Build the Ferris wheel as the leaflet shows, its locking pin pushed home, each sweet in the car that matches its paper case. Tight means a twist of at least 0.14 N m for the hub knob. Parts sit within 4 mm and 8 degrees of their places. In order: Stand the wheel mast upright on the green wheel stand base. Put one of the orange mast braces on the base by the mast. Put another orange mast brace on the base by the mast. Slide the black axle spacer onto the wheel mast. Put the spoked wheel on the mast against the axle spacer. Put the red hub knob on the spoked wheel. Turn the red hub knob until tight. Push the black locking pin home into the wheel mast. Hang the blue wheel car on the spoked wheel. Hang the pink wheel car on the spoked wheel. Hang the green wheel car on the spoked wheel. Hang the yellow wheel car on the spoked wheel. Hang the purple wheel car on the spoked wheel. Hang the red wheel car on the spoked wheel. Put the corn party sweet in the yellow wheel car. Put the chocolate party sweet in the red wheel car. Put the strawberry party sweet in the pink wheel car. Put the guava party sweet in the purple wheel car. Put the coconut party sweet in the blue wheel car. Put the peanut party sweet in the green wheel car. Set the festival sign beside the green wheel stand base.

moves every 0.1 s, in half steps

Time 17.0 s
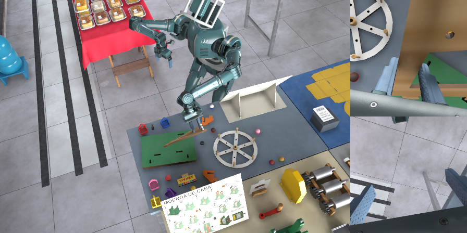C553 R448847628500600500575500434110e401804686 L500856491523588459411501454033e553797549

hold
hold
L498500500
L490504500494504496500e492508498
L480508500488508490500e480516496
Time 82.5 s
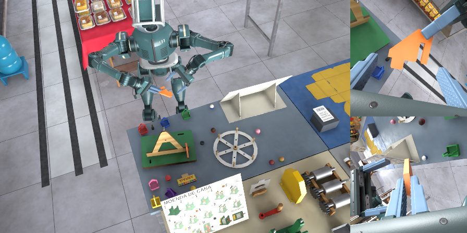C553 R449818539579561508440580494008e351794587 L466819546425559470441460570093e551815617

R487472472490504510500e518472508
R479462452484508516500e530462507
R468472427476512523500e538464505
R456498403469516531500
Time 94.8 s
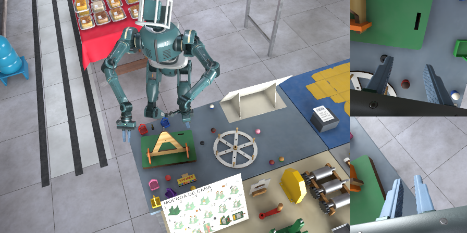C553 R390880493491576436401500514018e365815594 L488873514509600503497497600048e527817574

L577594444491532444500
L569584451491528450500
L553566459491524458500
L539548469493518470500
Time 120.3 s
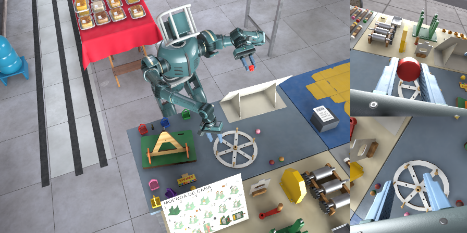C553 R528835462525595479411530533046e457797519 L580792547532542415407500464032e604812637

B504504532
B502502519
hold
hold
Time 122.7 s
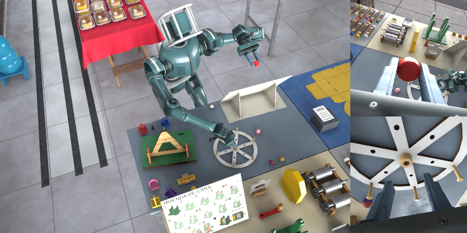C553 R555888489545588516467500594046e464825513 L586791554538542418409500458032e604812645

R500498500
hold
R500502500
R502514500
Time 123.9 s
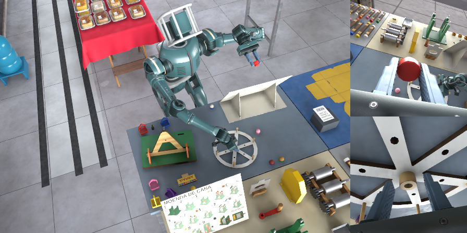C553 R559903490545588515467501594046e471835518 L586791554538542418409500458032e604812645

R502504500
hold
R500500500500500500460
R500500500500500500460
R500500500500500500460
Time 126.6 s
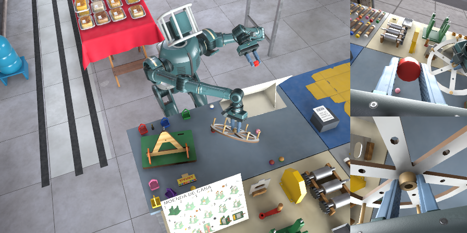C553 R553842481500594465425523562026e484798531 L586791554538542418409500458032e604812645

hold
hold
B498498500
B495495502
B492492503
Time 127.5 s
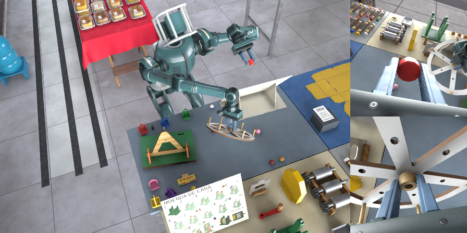C553 R546842484501594465424523561026e477799533 L578792557539542418410500457032e594812649

B476475509
B473472510
B470469511
B468467512
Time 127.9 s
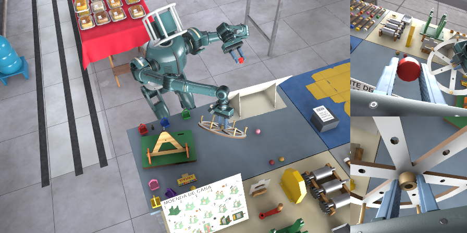C553 R534842489502594465422523558026e464799536 L564792563541542419411500454032e578812655

B466465513
B465464514
B463462514
B462460515
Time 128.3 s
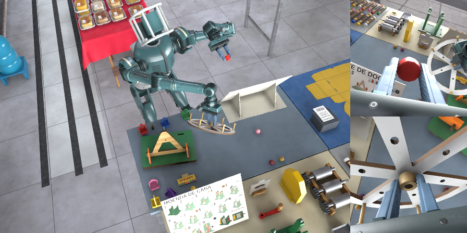C553 R519842495503594466420523555026e446799539 L546792570545542421413500451032e556812663

B461459515
B460458515
B460459515
B460459515
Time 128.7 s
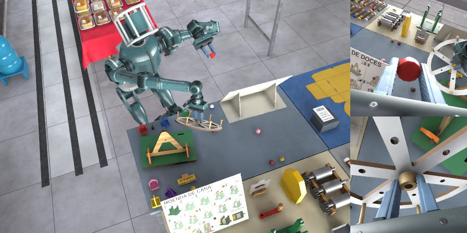C553 R501842500505594466418523552026e427799541 L525791577548542423415500447032e531812670

B460459515
B461460515
B462461515
B464462514
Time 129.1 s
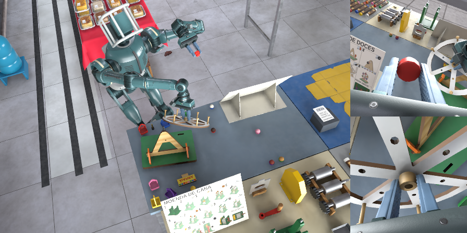C553 R483842505506594466415523548026e407799543 L503791583551542425418500443032e506812676

B465464513
B466465513
B468467512
B471470511
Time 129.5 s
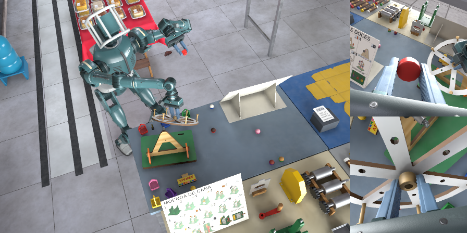C553 R468842509508594466414523545026e390799544 L485791587554542427420500440032e484812681

B474473510
B476476509
B479478508
B482482507
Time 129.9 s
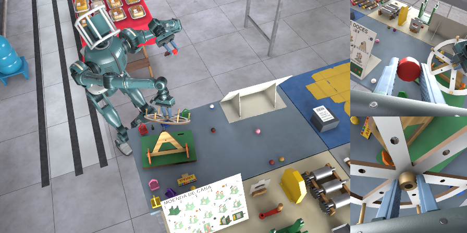C553 R456842511509594466413523543026e378799544 L472791590556542429422500438032e468812683

B486485506
B489489505
B492492503
B496496501
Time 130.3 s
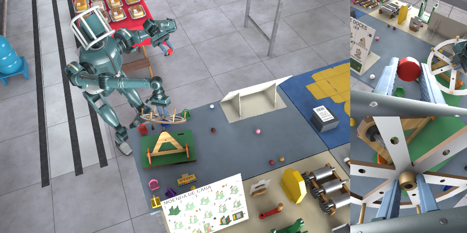C553 R451842512509594467412523541026e373799544 L465791591557542430422500437032e460812685

hold
hold
hold
hold
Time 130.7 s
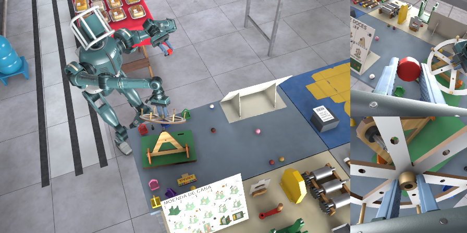C553 R451842512509594467412523541026e372799544 L465792591557542430422500437032e460812685

hold
hold
R500500498494496502500
R498502494486492506500
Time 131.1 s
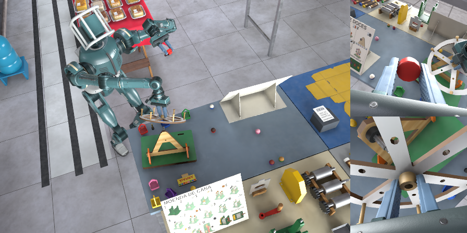C553 R451842512509593464411523539026e372798544 L465791591557542430422500437032e460812685

R498504488476486511500
R498506486468480515500
R498508482458474521500
R500510478450470523500e502500504
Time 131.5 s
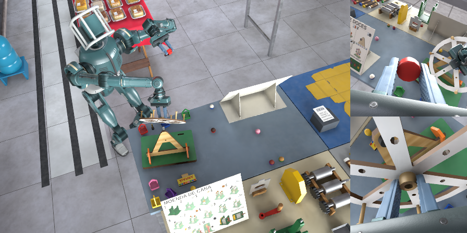C553 R450844508505582443404520519026e372797545 L465791591557542430422500437032e460812685

R499510476449468525500e500506496
R500510478450468523500e498508490
R502506482456472521500e496512488
R502504486464478517500e498512490
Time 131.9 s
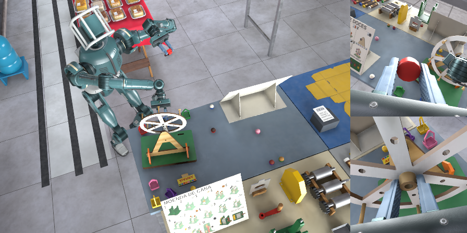C553 R451846504508559420400506494026e372799544 L465791591557542430422500437032e460812684

R502502490474484513500e500508494
R500502494482490506500e498506494
hold
R500500500498498500500
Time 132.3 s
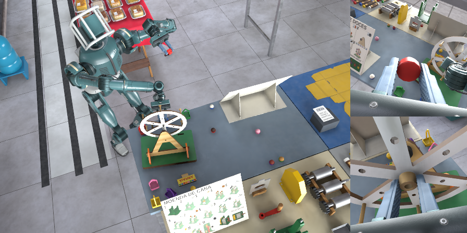C553 R451847503511551414401501487026e372800542 L465791591557542430422500437032e460812685

hold
hold
R500498498498500500500
R500498494
R500498490496502500500
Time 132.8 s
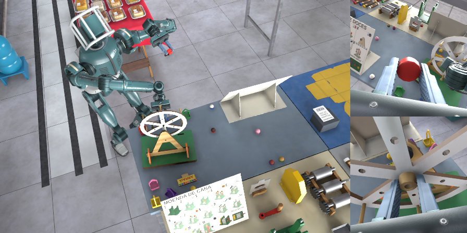C553 R451846502511550414401500487026e372801542 L465791591557542430422500437032e460812684

R500498488496502500500
R500500490496500500500
R500500490496500500500
R500500490496500500500e500510494
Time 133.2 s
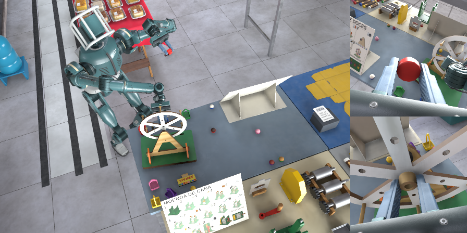C553 R451846500511548413401500488026e372801542 L465791591557542430422500437032e460812684

R502498490e498514490
R502498490
R500498492
R500500494
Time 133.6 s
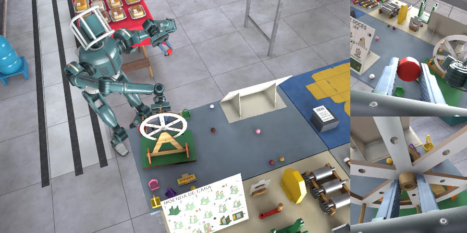C553 R451846498511547413401500488026e372803541 L465791591557542430422500437032e460812684

R500500492
R502500490
R502498490
R502498490500500500500
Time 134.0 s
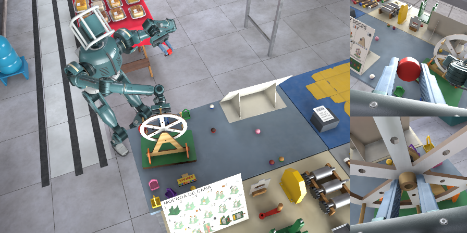C553 R451846496511547413401500488026e372804541 L465791591557542430422500437032e460812685

R500498490
R500498490
R502498488500500500500
R502498488
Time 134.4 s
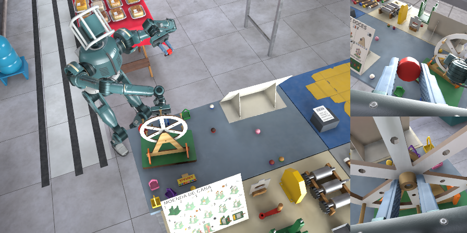C553 R452846493510548413401500488026e372805540 L465791591557542430422500437032e460812685

R502498490500500500500
R500498490500500500500
R500498490
R502498490
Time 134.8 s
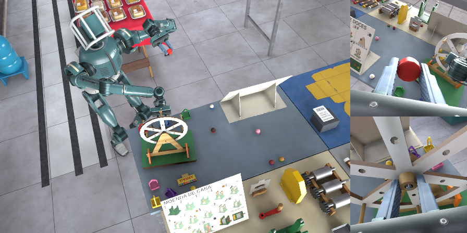C553 R452846491511549413401500488026e372805540 L465791591557542430422500437032e460812685

R502498492500500500500
R500498494
R500498494500500500500
hold
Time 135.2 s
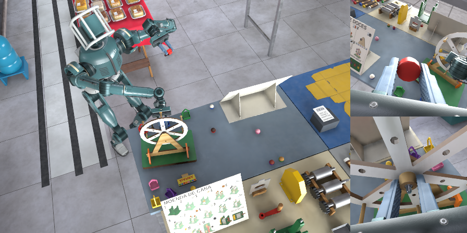C553 R452846490510549414401500488026e372806540 L465791591557542430422500437032e460812685

R500498498
hold
hold
R500500500500500500520
hold
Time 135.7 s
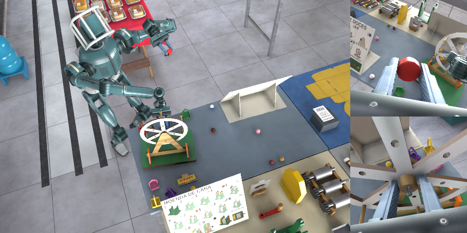C553 R452846490510549413401500488036e372806540 L465791591557542430422500437032e460812684

hold
hold
hold
hold
R500496506
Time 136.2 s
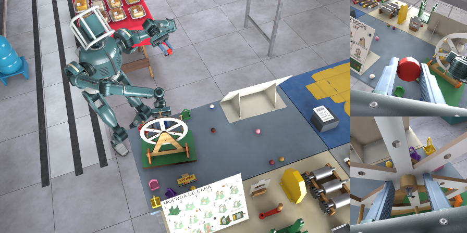C553 R452846490510549413401500488046e372806540 L465791591557542430422500437032e460812685

R498490516
R497482532
R495474544
R493466550500498500500
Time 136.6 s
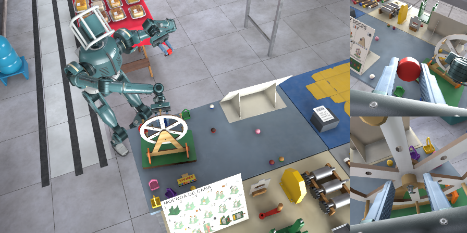C553 R451842497511549413401500488046e371803541 L465791591557542430422500437032e460812685

R487464552500496500500
R473458543500488498500
R455450531500476498500
R434442523498466498500
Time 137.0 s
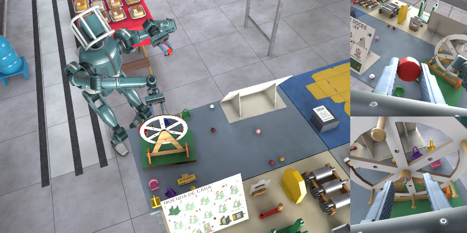C553 R444833505521548415403500476046e363791536 L465792591557542430422500437032e460812685

R420436522498456498500
R410436524498450496500
R405442526498448496500
R403452528496446498500e329482450
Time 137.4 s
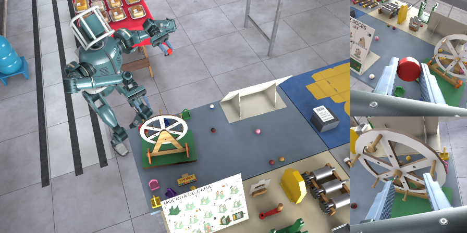C553 R425821510551545427417501444046e334779523 L465791591557542430422500437032e460812685

R403462528496444498500e323506458
R407472528498448498500e331528468
R421480526498456498500
R440488519498466498500
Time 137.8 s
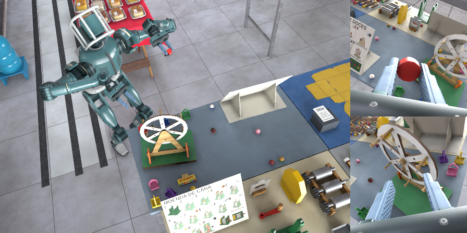C553 R407815515574543447442500419046e300783516 L465791591557542430422500437032e460812685

R460494513498478500500
R476496507498488500500
hold
hold
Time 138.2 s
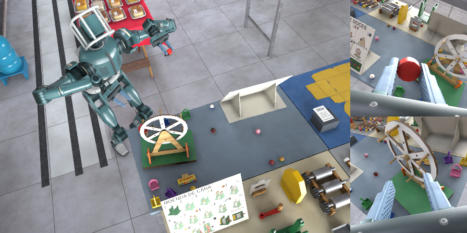C553 R403815517578542453448500414046e290789515 L465791591557542430422500437032e460812685

hold
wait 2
B500498502
B500494506
B500489512
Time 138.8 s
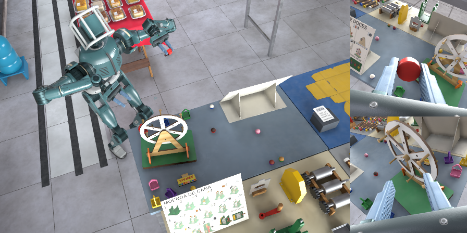C553 R403815516578542453449500414046e290789514 L465791591558542430423500436032e459812685

B500485516
B500481520
B500477524
B501473529
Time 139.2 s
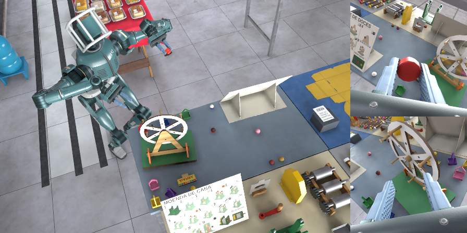C553 R405815514580542458453500411046e292789506 L462791593561542433426500432032e451812686

B501469532
B501467535
B501465537
B501463540
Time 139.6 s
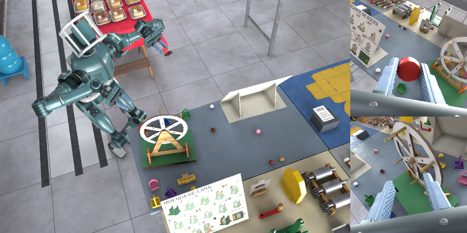C553 R408815511584542466463500407046e297789492 L457791595568542440434500425032e437812686

B501461541
B501460542
B501460542
R500500500 B501461541
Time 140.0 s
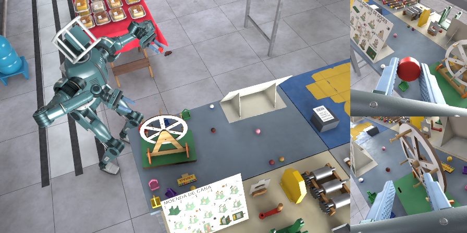C553 R412815507588542476474500403046e304789475 L451791596574542448443500418032e420812685

B501462541
B501463540
B501465538
B501466535
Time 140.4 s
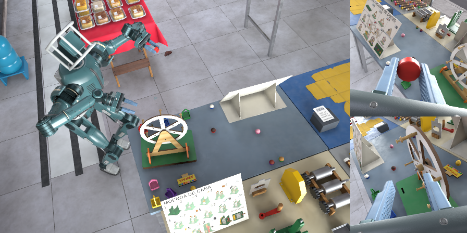C553 R417815505590542487485500401046e313789460 L445791598580542457453500412032e404812682

B501469532
B500472529
B500476526
B500480521
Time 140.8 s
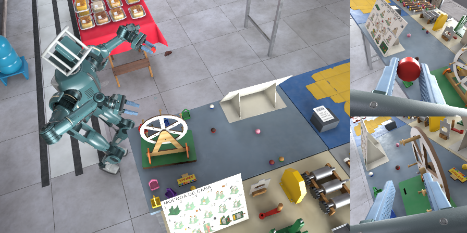C553 R420815503591542494494500400046e320789449 L440791598583542464461500408032e392812678

B501484517
B500488512
B500493508
hold
